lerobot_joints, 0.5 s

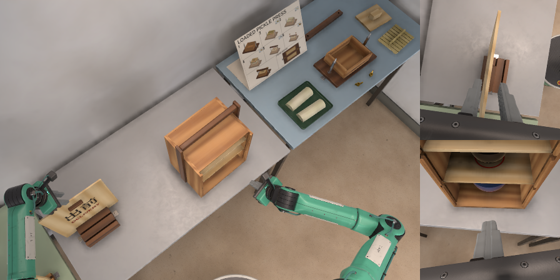R joints 41 50 -61 123 -145 59 27, 562 -141 249, 58 38 -72, 63 -77 11, 0. L joints 88 74 -85 75 -73 83 -63, 606 578 390, 16 -32 -94, -90 -44 0, 26. Torso joints 811. Base. Camera 146 138 1765, 39 -9 -92, -20 -98 1
{"right_j1.pos": 41.2, "right_j2.pos": 49.5, "right_j3.pos": -61.4, "right_j4.pos": 122.6, "right_j5.pos": -145.4, "right_j6.pos": 58.8, "right_j7.pos": 27.4, "right_grip.pos": 0, "left_j1.pos": 87.9, "left_j2.pos": 74.0, "left_j3.pos": -84.8, "left_j4.pos": 75.2, "left_j5.pos": -73.1, "left_j6.pos": 83.3, "left_j7.pos": -63.3, "left_grip.pos": 23, "t1.pos": 811.3, "forward.pos": 0.0, "left.pos": 0.0, "turn_left.pos": 0.0}

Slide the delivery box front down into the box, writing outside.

{"right_j1.pos": 41.2, "right_j2.pos": 49.5, "right_j3.pos": -61.4, "right_j4.pos": 122.5, "right_j5.pos": -145.4, "right_j6.pos": 58.8, "right_j7.pos": 27.4, "right_grip.pos": 0, "left_j1.pos": 83.7, "left_j2.pos": 73.6, "left_j3.pos": -85.6, "left_j4.pos": 75.5, "left_j5.pos": -72.9, "left_j6.pos": 78.2, "left_j7.pos": -63.7, "left_grip.pos": 23, "t1.pos": 811.3, "forward.pos": 0.1, "left.pos": 0.1, "turn_left.pos": 0.0}
